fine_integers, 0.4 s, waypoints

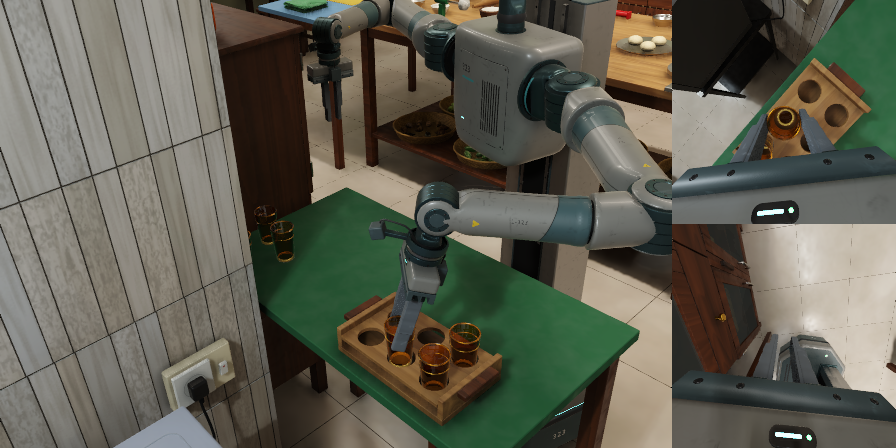R 291 -509 868, 0 0 -100, -100 1 0, 22. L 607 435 855, 24 -11 -96, -42 -91 0, 55. Base. Camera 1051 1236 1648, -33 -78 -52, -90 43 -7
29093,-50929,86765,-22109,22256,13,2192,60730,43515,85538,29861,-6619,3990,5508,0,0,0

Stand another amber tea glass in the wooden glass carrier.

29078,-50947,86759,-22104,22250,22,2192,60684,43490,84273,29863,-6618,3995,5225,0,0,0
